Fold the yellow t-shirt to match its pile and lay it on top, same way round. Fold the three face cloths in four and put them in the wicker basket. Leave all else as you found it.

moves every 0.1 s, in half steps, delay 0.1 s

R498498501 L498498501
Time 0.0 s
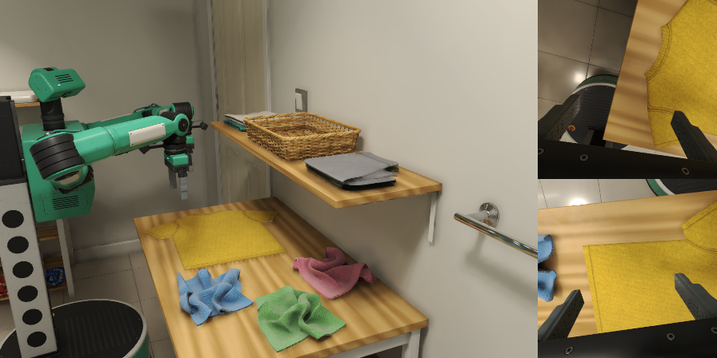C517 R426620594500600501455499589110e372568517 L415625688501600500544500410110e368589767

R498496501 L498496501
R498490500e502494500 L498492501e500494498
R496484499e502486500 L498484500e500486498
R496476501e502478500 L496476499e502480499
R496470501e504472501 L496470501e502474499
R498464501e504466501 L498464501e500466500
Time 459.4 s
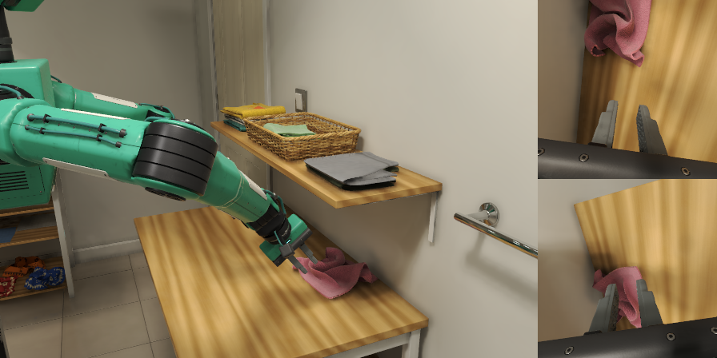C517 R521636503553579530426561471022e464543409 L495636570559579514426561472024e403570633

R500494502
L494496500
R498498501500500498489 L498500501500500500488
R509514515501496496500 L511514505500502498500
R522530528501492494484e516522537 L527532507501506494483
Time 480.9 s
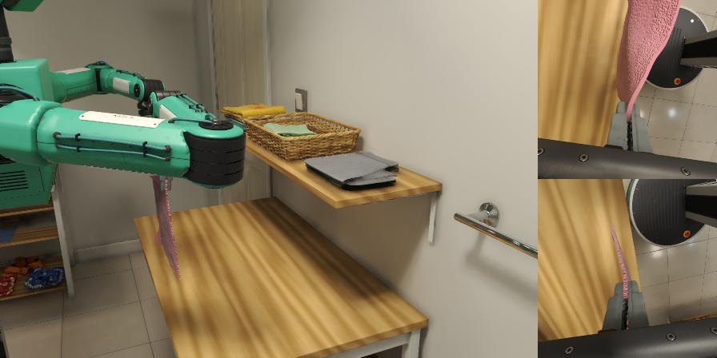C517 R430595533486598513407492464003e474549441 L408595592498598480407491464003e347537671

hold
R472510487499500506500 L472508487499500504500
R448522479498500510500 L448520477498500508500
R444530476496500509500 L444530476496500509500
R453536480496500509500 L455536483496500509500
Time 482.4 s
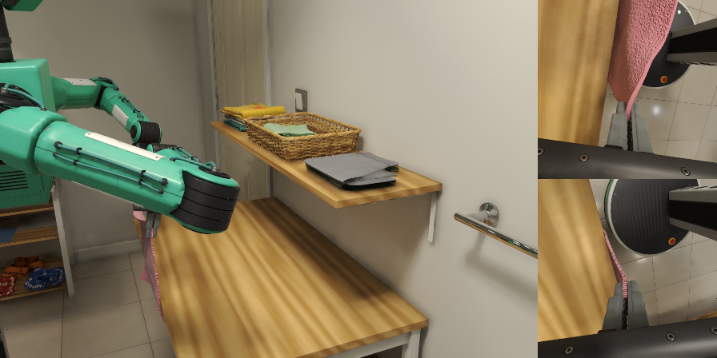C517 R419627529475596509409479464003e469569438 L397626587487596476409479465003e348550671

R553526519501500496500 L553526519503500495500
R557524520503500495500e502496507 L558524523503500495500
R559522521504500493500 L560520523503498495500
R559518521504500491500 L557518520502498490500e527502492
R558516523504500491500 L557518520505500489500
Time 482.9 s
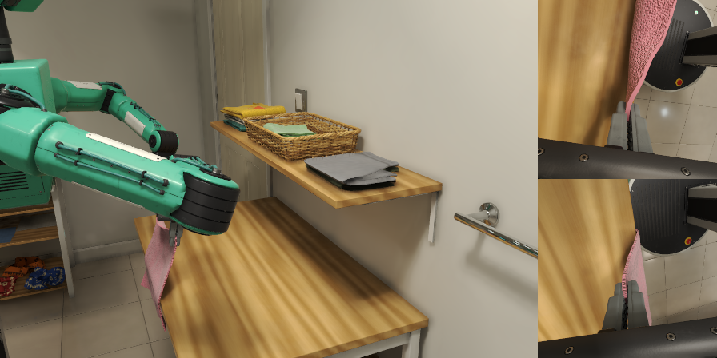C517 R433635535478597510408483464003e470570439 L412634593491597478408483464003e354554669

R558516523505500489500 L556516522505500489500
R558516523505500489500 L556516522504500491500
R558514523505500489500 L558516523505500489500
R559516521505500489500 L558516523505500489500
R559516521505500487500 L558516523505500487500
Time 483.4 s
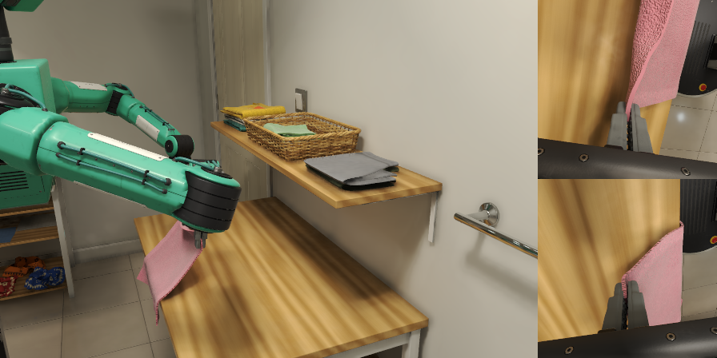C517 R449639541487598514407493463003e470570442 L427639599500598481407493464003e360555667

R557516520505500487500 L558518523506500485500e525506490
R557518520506500485500 L556518522506500485500
R557518520506500485500e502498517 L556518522506500485500
R556518522506500485500 L556518522506500485500
R558518523506500485500 L558520523506500485500
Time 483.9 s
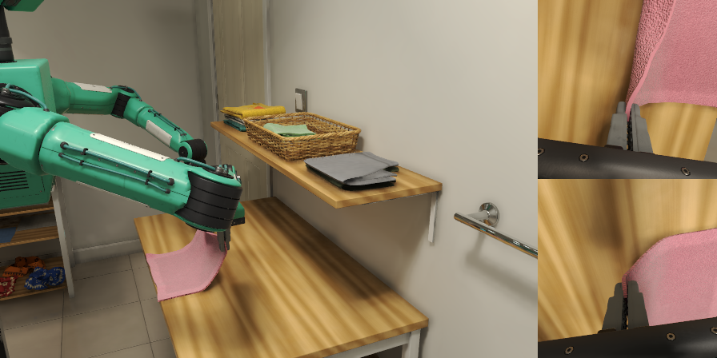C517 R465645547498598518407505463003e470571445 L443644605511598485407505464003e366557664

R555518520506500485500 L552518521506498485500
R534510511 L532510512
L512502503503500497500
hold
R499496498500502498500
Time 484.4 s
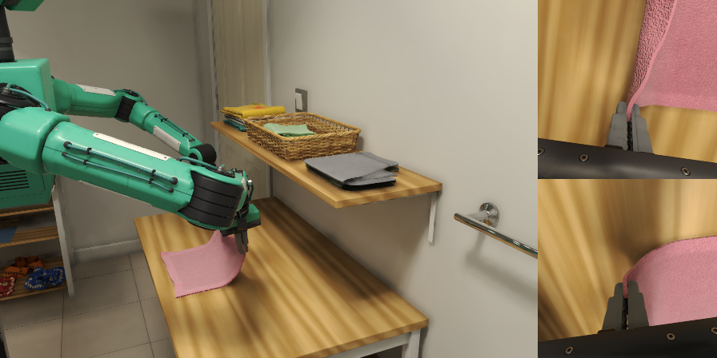C517 R476649551507597521408515463003e470572448 L454648610520597489408515464003e370560662

hold
R498498500
hold
L499498498500500498500
hold
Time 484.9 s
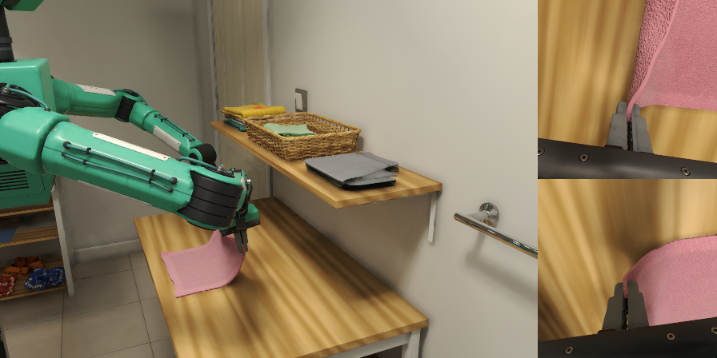C517 R476648551508597521408516464003e470572448 L454648610520597489408515464003e370560662

hold
hold
R480488489 L480486489
R462478478 L462476480
R453476474500500498500 L454476476500500498500
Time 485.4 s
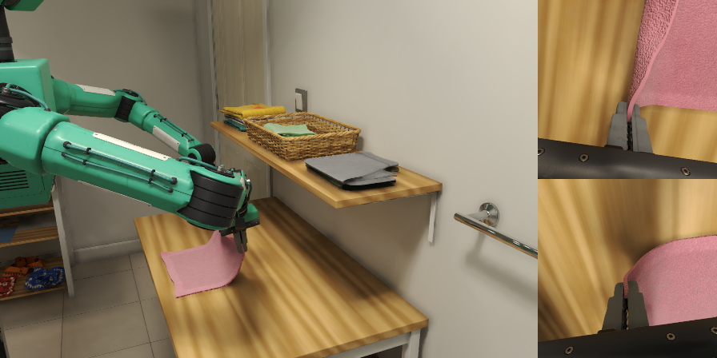C517 R475648551508597521408515464003e470571448 L453647609521597489408515464003e369559663

R451482475501498496500 L453482474501500496500e481490510
R452490476504500493500e499496479 L453488474503500495500
R452494476504500491500e497500481 L452490476504500491500
R452496476505500489500 L452496476505500489500
R451502475505500487500 L452502476505500487500
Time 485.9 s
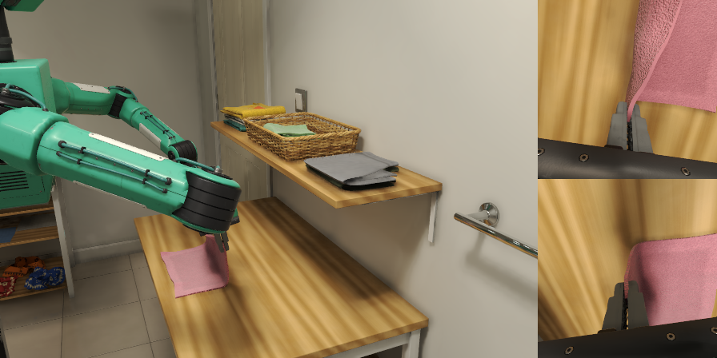C517 R462644544513596524409521464003e469570441 L441643603525596491409521464003e362557666

R454510478506500483500 L454508476506500483500
R458516479507500481500 L456514477509500482500
R458520477507498479500 L458520479509500480500
R460522478507498479500 L460524478509500480500
R462528480507500479500 L464528479508500477500
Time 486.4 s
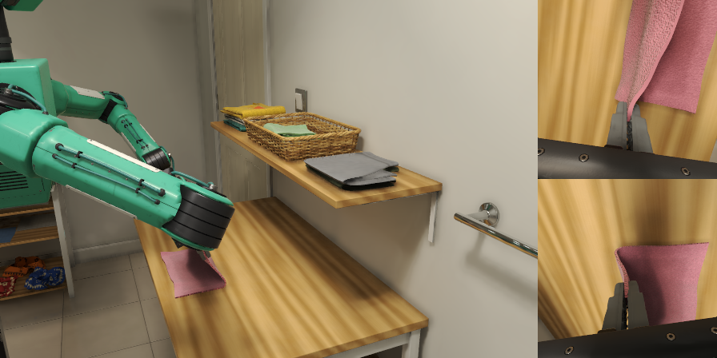C517 R451647539527592529413537466003e466577436 L429646597540592497413536466003e353563667

R465532483510500478500 L466530481508500477500
R467536484510500478500e478540497 L467534484510500478500
R469536484510500478500 L469536484510500478500
R470538486508500477500 L471538485510500478500
R474540487507500479500 L474538489509500480500
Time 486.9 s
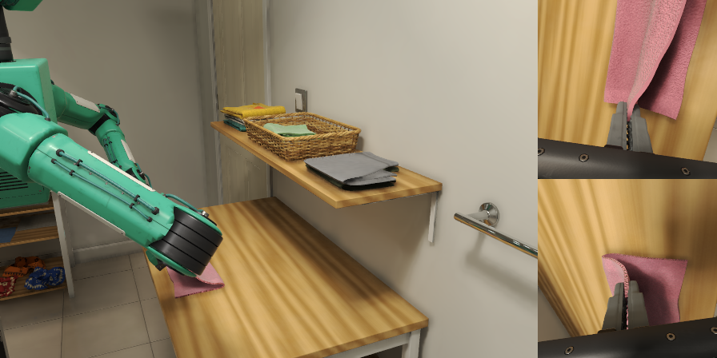C517 R442656534545582536423556470003e460588435 L420655592557582504423555469003e345575665

R478544490507500481500 L479542493507500481500
R484542492506498483500 L483542494506502483500e491534485
R491526496 L489528493e500522490
L497508497503500497500
L500498500
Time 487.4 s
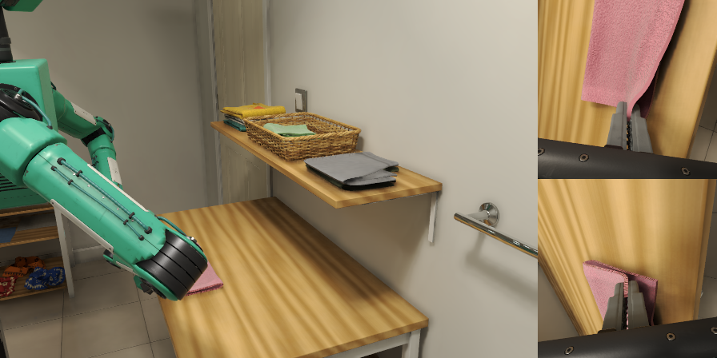C517 R437666532556572540432568473003e454598435 L415665590569572508432568473003e341584661

hold
hold
R499498498502500500510 L500498498500500500510
R499498498502500500509 L500496498500500500509
R498494500500500500509 L498494500500500500509
